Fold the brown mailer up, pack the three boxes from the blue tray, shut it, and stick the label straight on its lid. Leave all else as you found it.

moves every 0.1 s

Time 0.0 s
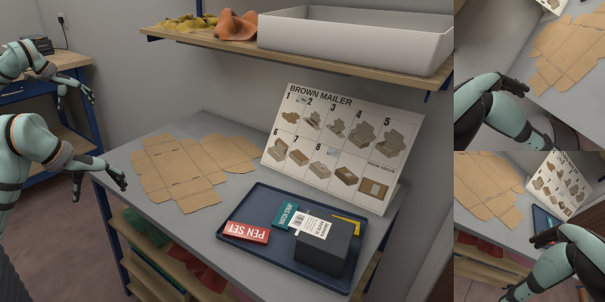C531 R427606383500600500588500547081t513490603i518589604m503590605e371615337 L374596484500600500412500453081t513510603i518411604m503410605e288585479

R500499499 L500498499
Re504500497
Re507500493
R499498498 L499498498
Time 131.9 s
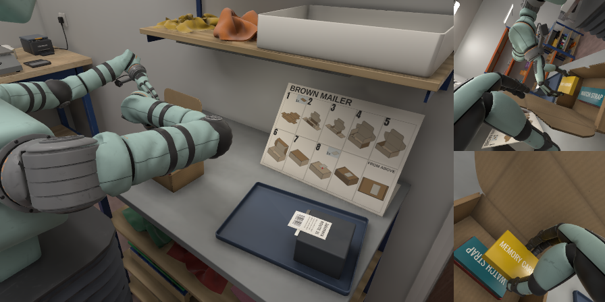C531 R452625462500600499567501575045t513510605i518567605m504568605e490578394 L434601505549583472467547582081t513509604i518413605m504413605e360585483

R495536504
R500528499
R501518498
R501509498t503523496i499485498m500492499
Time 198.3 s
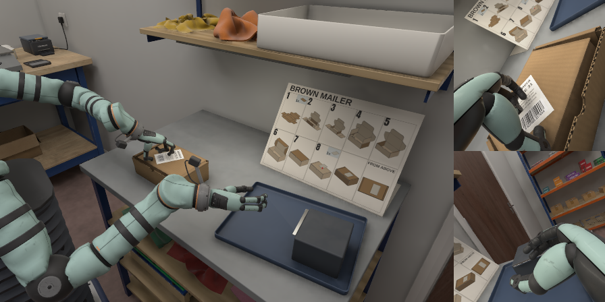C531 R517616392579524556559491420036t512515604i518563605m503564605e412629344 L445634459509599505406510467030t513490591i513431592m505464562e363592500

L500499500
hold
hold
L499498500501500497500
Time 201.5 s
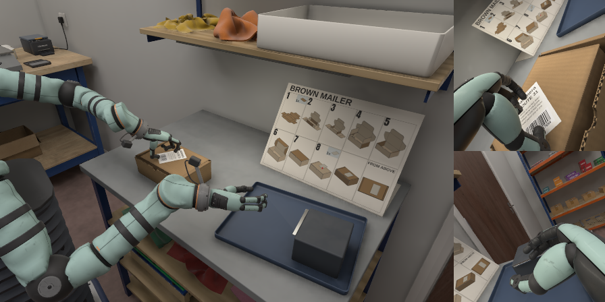C531 R517616392579524556559491420036t512515604i518563605m503564605e412629344 L450632461516598508407517468030t513490591i513431592m505464562e364591499

L501496501
L500497501
hold
hold
R496496507495495500500t500498500i500501500m500501500
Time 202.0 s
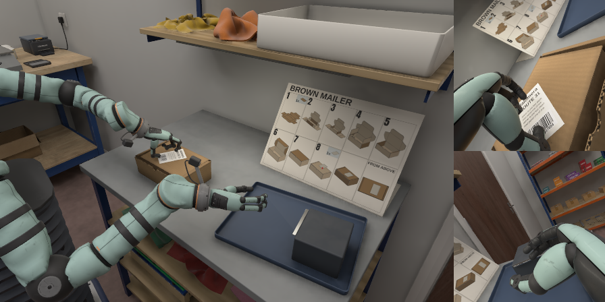C531 R517616392579524556559491420036t512515604i518563605m503564605e412629344 L451631461516598507407517468030t513490591i513431592m505464562e364591499

R493494513489490501500t500497500i500502500m500502500
R491493516487488502500
R491493516487487502500t500498500i500503500m500502500
R491493516488487501500i500502500e514480481
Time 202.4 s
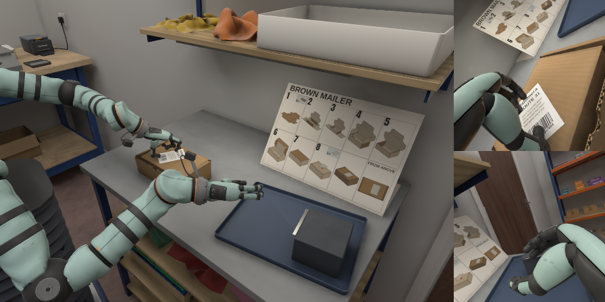C531 R514614399568536563572479434040t512513604i518565605m503566605e416624337 L451631461516598507407517468030t513490591i513431592m505464562e364591499

R491492516488488501500t500498500i500502500m500502500
R491492516487488502500
R491493516487487502500t500497500i500502500m500502500
R491493516488487502500
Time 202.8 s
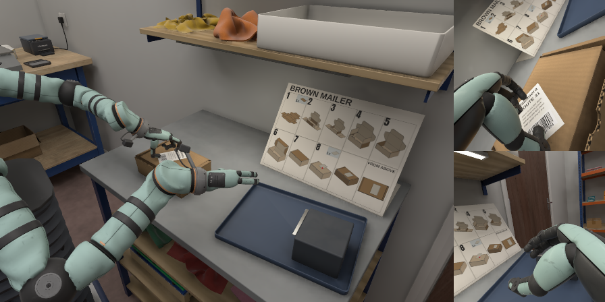C531 R510613406555550566583470453044t512511604i518567605m503568605e422615330 L451631461516598507407517468030t513490591i513431592m505464562e364591499

R490494516488487502500i500502500m500502500
R490496516487488501500t501498500i500502500e518473492
R490497516487488501500i500502500m500502500e518473495
R490499516487487502500m500502500
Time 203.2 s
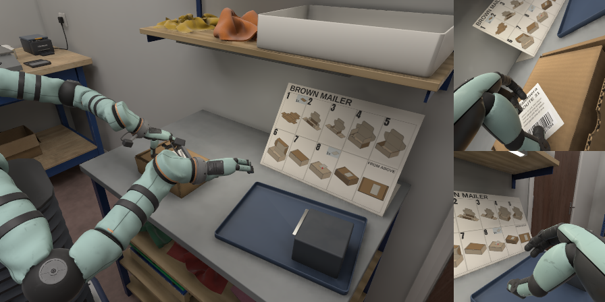C531 R506612413542564564590465476048t513509604i518570605m503569605e429604327 L451631461516598507407517468030t513490591i513431592m505464562e364591499

R489500516488487502500t500498500i500502500m500502500 L498498500500501500500
R489501515488488502500m500502500 L497497500500506500500
R489502514487488502500t500498500i500502500 L496495500500511499500
R488503514487488502500t500498500i500502500m500502500 L495495501501514499500e494492514
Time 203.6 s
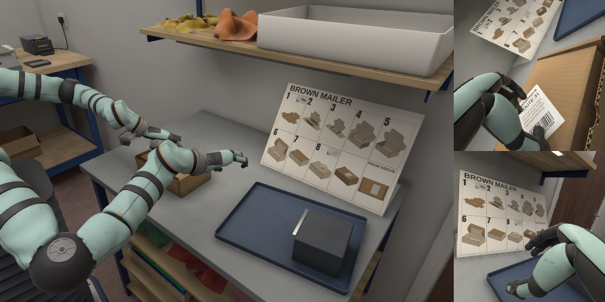C531 R502614419531575558593465497051t513507604i518571605m503571605e435594327 L450631461516598507405517474030t513490591i513431592m505464562e363590502

R488503515487487502500 L494496502501514499500e493492514
R489503515488487502500t500498500i500502500m500502500 L494497502500514499500e492494513
R489503514488488502500 L495498502500514499500
R489503514487488501500t500497500i500502500m500502500 L495499503501514499500
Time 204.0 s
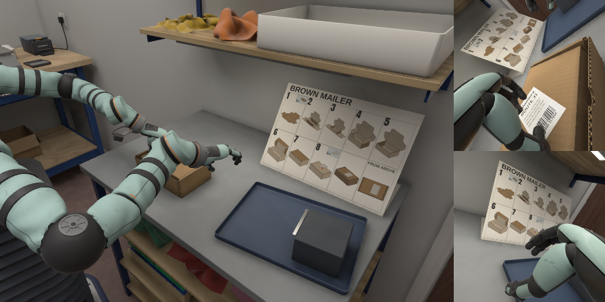C531 R497617425518586547593469521055t513506604i518573605m503573605e440587330 L449630461519598504402519496030t513490591i513431592m505464562e359587508

R489503515487488501500 L495499503501514499500
R488503515488488502500i500502500m500502500 L495499503500514499500
R488503515488488502500 L494499502500514500500
R488504515487488502500t500498500i500502500m500502500 L494498502500514500500
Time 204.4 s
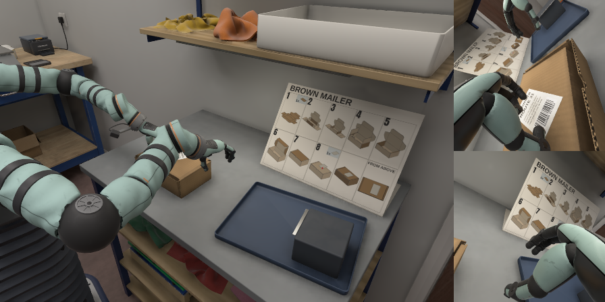C531 R492620432508595530586478545060t513503604i518575605m503575605e445583337 L447630463521598501404520520030t513490591i513431592m505464562e356585512

R488504515487488502500 L494499503501514499500
R488504515488488502500t500497500i500502500m500503500 L494500503501514499500
R488504515488488502500t500499500m500502500 L494500502500513500500
R488504516487488501500t500498500i500502500m500502500 L496502501500508500500
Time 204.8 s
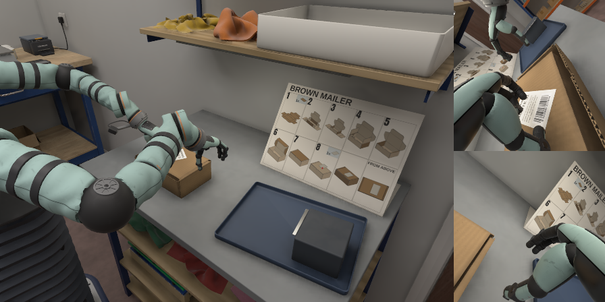C531 R487623438502599512577491564064t513501604i518577605m503578605e449582346 L445631464522598497411521540030t513490591i513431592m505464562e354581515

R489506515488489501500 L498503501
R490518511493493501500 L498502500
R491530508
R493528505
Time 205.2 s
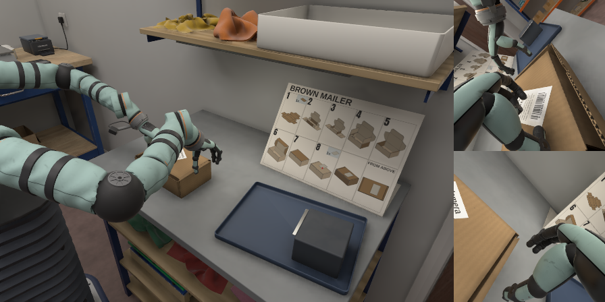C531 R483631443500600500569500572066t513500604i518579605m503579605e450586353 L445632464522598497411521541030t513490591i513431592m505464562e354581516

R494520503
R496510501
hold
R499499500
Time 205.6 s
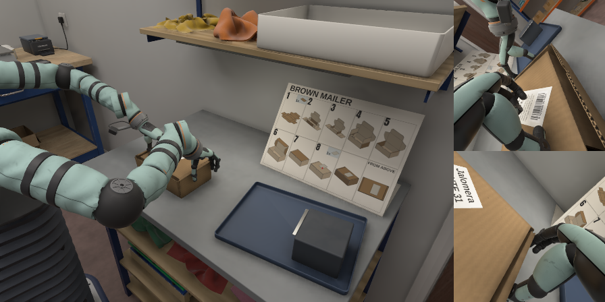C531 R482638444500600500569500572066t513500604i518579605m503579605e449589354 L445632464522598497411521541030t513490591i513431592m505464562e354581516

hold
L499499500
R498498500 L499500500
L498501500
